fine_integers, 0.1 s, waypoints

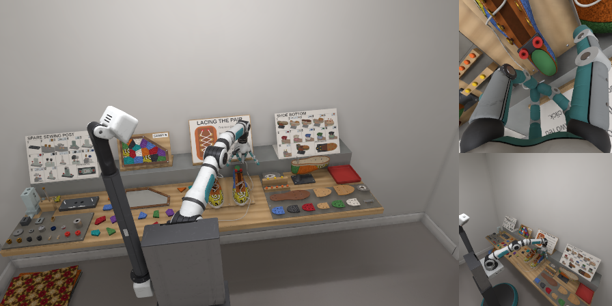R 720 -315 163, 2 5 -100, 100 -4 2, 4, tips 0 -9 132, 90 -29 144, 7 8 133, -6 8 133, -100 -33 140. Base. Camera -838 -131 1203, 85 -6 -53, -10 -99 -5
72047,-31532,16281,-22443,-21640,-835,398,0,-930,13161,9031,-2940,14440,703,825,13260,-629,755,13286,-9964,-3250,14019,0,0,0

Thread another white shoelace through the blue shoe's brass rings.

72645,-30587,14781,-22316,-21706,-1040,52,0,-629,12946,9069,-2957,14439,496,711,13024,-336,475,12964,-10013,-3261,13991,-6,44,0
